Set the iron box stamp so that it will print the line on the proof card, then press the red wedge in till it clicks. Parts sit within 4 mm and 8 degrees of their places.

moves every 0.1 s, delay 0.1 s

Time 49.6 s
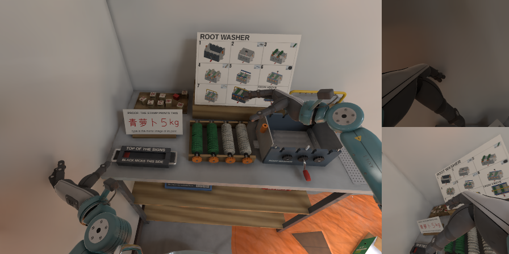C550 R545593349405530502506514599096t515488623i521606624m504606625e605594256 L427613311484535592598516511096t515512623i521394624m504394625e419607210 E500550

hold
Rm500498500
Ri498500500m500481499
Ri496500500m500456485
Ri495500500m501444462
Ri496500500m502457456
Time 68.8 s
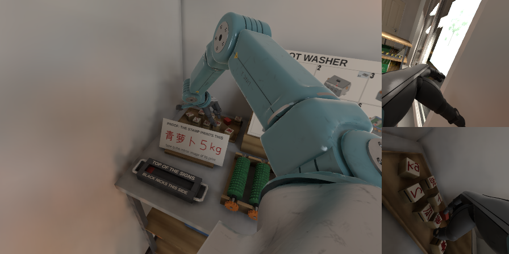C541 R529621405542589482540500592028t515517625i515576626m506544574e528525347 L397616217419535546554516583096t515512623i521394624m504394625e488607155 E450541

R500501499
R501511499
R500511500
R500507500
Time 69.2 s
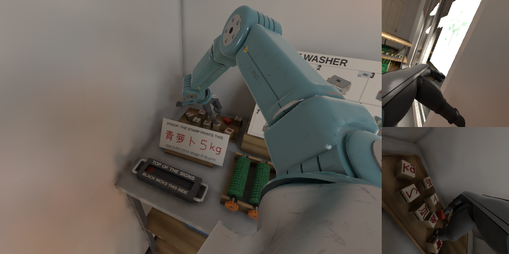C541 R529621405542589482540500592028t515517625i515576626m506544574e530526348 L397616217419535546554516583096t515512623i521394624m504394625e488607155 E450541

Rt500500499
hold
hold
R500508501t500504500i500496499
R500515501t500505500i500494499
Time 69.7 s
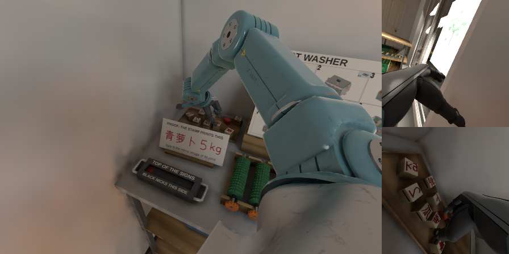C541 R529622405542589482540500592028t515517624i515576626m506544574e529527348 L397616217419535546554516583096t515512623i521394624m504394625e488607155 E450541

R500515500i500494500e487508499
R500507500t500504500i500496500e480501497
Rt500503500i500496500e483497496
Rt500503500i500495500
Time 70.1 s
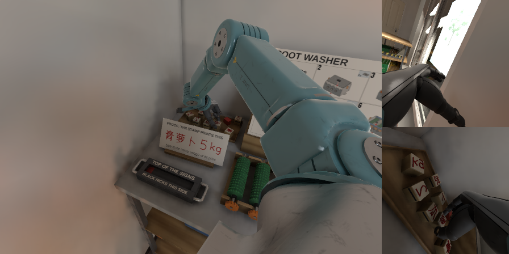C541 R529627405542589482540500592020t515522624i515570625m506544574e523530347 L397616217419535546554516583096t515512623i521394624m504394625e488607155 E450541

Rt500504500
Rt500504500i500496500
Rt500498500i500505500
R500500501t500491500i500512500e506501501
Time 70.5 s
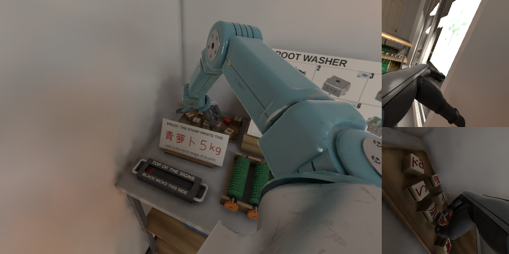C541 R529628405542589482540500592016t515525624i515567626m506544574e522530347 L397616217419535546554516583096t515512623i521394624m504394625e487607155 E450541

Rt500490500i500513499e509502502
Rt500493500i500507500
Rt500498500i500501500
R499499499i500498500e506499500
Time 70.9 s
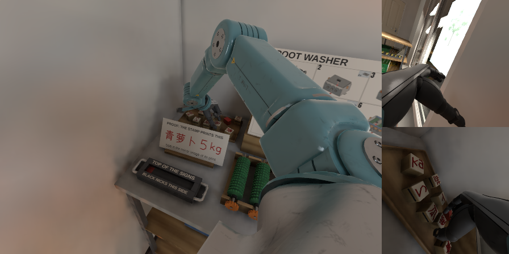C541 R529627406542589482540500592031t515516624i515579625m506544574e524530348 L397615217419535546554516583096t515512623i521394624m504394625e488607155 E450541

R500498499t500501500e507498500
R501494500e508497501
R500489500e509494501
R500481500e515489500
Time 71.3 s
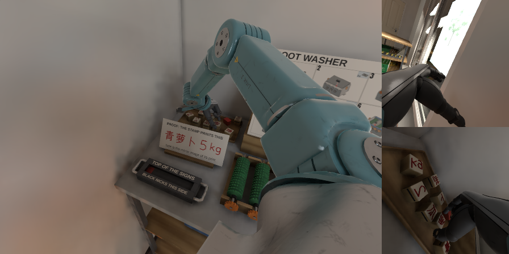C541 R529626406542589482540500592029t515516624i515577625m506544574e528529348 L397616217419535546554516583096t515512623i521394624m504394625e487607155 E450541

R500477499e516487500
R500487500e509492499
R500501500e503501500
R500510500e498507501
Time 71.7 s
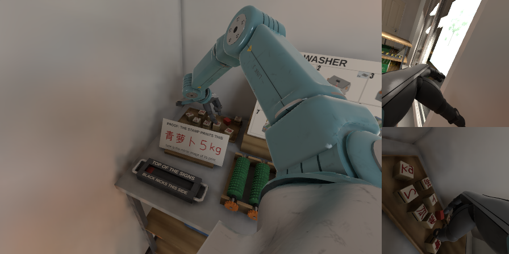C541 R529619406541589482540500592029t515517624i515577625m506544574e532526348 L397616217419535546554516583096t515512623i521394624m504394625e487607155 E450541

R500511500
R500507500
hold
R500501500
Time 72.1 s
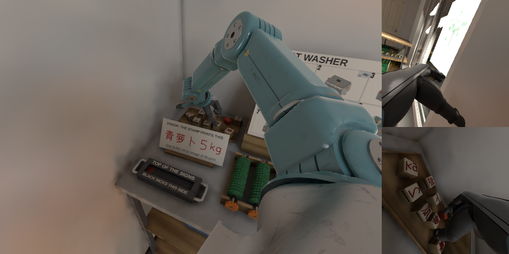C541 R529622405542589482540500592029t515517624i515577625m506544574e531528348 L397616217419535546554516583096t515512623i521394624m504394625e488607155 E450541

hold
hold
hold
R500507500t500505500i500496500
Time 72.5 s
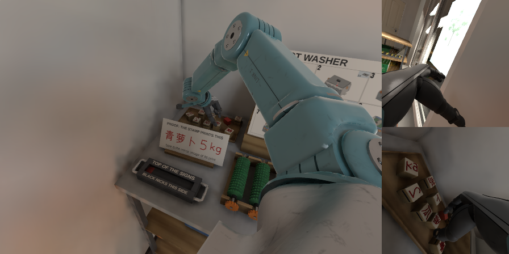C541 R529623405542589482540500592029t515517624i515577625m506544574e531528348 L397616217419535546554516583096t515512623i521394624m504394625e488607155 E450541

R500514499
R499514498i500496500e484504498
R499508500t500504500i500496500e475498495
Rt500504500i500496500e481496495
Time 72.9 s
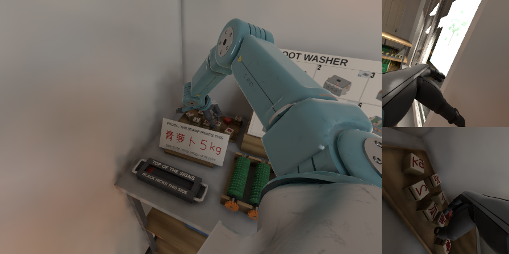C541 R529627405542589482540500592022t515521624i515573625m506544574e525530348 L397616217419535546554516583096t515512623i521394624m504394625e488607155 E450541

Rt500504500i500496500
Rt500504500i500496500
Rt500504500i500496500
Rt500505500i500496500
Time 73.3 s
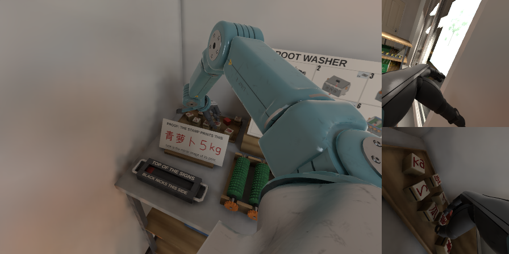C541 R529628405542589482540500592015t515526625i515568625m506544574e523530347 L397616217419535546554516583096t515512623i521394624m504394625e487607155 E450541

Rt500499500i500499500
Rt500499500i500500499
R501499501i500501500e505502502
Rt500499500i500502500
R500500500t500498500i500503500
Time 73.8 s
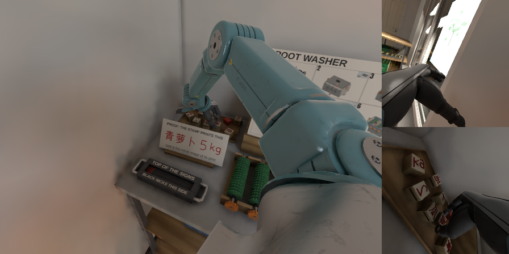C541 R529628405542589482540500592017t515524625i515569625m506544574e524530348 L397616217419535546554516583096t515512623i521394624m504394625e487607155 E450541

R499500499t500497500i500503500
R499498499t500493500i500506500e505499501
R500493500e509496501
R501489500e511493501
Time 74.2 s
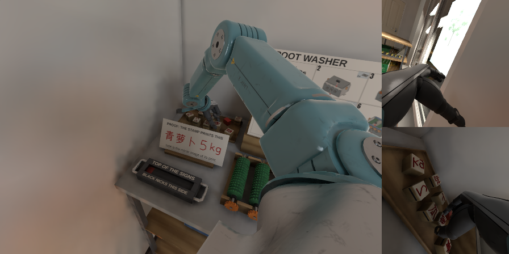C541 R529627405542589482540500592023t515520625i516574625m506544574e526530348 L397616217419535546554516583096t515512623i521394624m504394625e488607155 E450541

R500481500e514487499
R501477499i499501500e518487500
hold
R501500499i500501500
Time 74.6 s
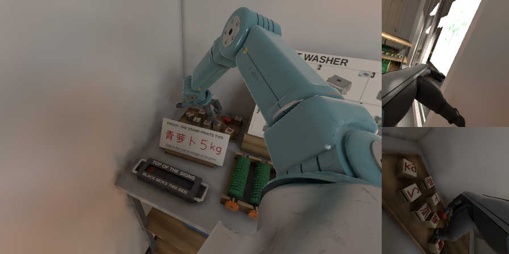C541 R529620405541589482540500592027t515517625i515576625m506544574e531525348 L397616217419535546554516583096t515512623i521394624m504394625e488607155 E450541

R500509500
R499511501
R500507500
R500503500
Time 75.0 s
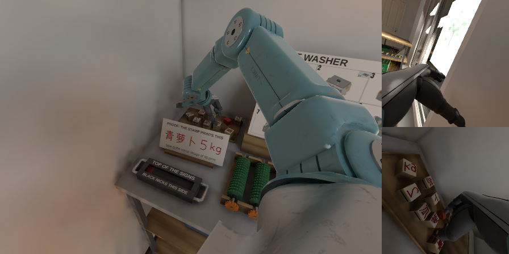C541 R529622405542589482540500592028t515517625i515577625m506544574e531527348 L397616217419535546554516583096t515512623i521394624m504394625e488607155 E450541

hold
hold
R500508501t500504500i500497500
R500515501t500506500i500495500
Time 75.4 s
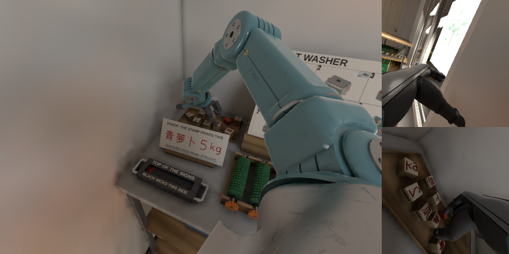C541 R529623405541589482540500592028t515517625i515577625m506544574e530528348 L397616217419535546554516583096t515512623i521394624m504394625e488607155 E450541

R500514500e488507499
R500508500t500506500i500495500e483502498
Rt500505500i500495500e488499498
Rt500505500i500495500
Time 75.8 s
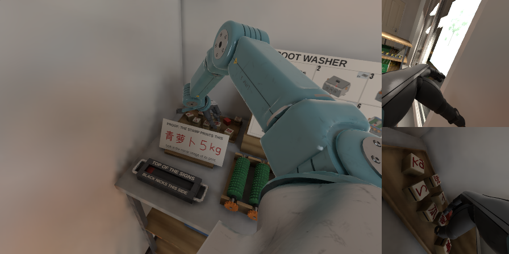C541 R529628405542589482540500592018t515524625i515570625m506544574e525531348 L397616217419535546554516583096t515512623i521394624m504394625e487607155 E450541

Rt500506500i500495500
Rt500501500i500499500
R500500500t501508498i501492498m500500499
Rt501515495i502485495m500500497
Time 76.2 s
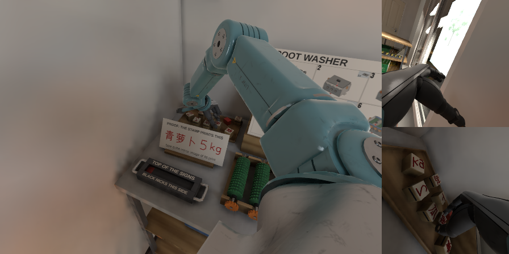C541 R529627405542589482540500592015t515526625i515569626m506544574e525530348 L397616217419535546554516583096t515512623i521394624m504394625e488607155 E450541

Rt501508498i501493498m500500498
Rt500499501i500501501m500500501
Rt500498501i500503501
Rt500497500i500503500
R500499500t500497500i500503500
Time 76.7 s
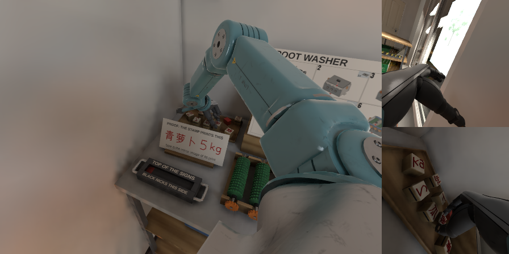C541 R529627405542589482540500592016t515526625i516570626m506544574e525530348 L397616217419535546554516583096t515512623i521394624m504394625e488607155 E450541

Rt500496500i500503500e505499500
R501496500t500492500i500507500
R501492500e509494500
R500485500t500495499i499504499e513490500
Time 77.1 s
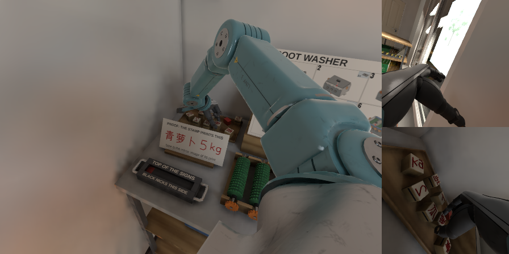C541 R529626405542589482540500592024t515520625i516575626m506544574e527529348 L397616217419535546554516583096t515512623i521394624m504394625e487607155 E450541

R500477500e515485499
R500481500e511487498
R500494499500499500500
R500506500i500499500
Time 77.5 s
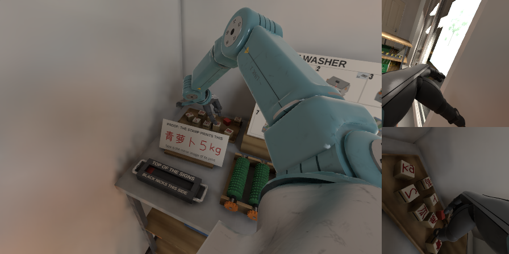C541 R529619405541589482539500592029t515517624i515577625m506544574e531525348 L397616217419535546554516583096t515512623i521394624m504394625e487608155 E450541

R499509501
R500509500
R500505500
hold
